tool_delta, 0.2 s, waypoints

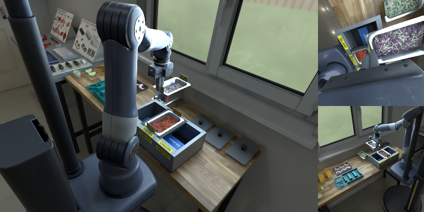R 29 461 779, 0 100 -1, 73 0 68, 2. Base. Camera 1565, 3 59 81, 100 -6 0

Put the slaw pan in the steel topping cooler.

R514447508500500500498 B500500500
